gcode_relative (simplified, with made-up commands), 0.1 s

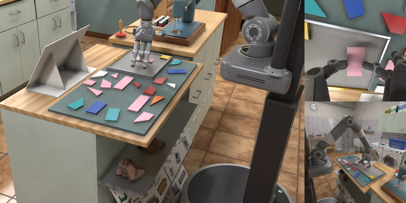R 610 -14 70, -1 4 -100, -26 96 4, 38, tips 0 -32 158, 30 108 169, 0 29 160, -30 109 169. Base. Camera -215 1496 756, 40 -78 -48, -88 -48 5

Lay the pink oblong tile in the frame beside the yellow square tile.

G91 G1 X4.8 Y-21.8 Z0.5 A0.2 B0.1 C-0.6 S23.2
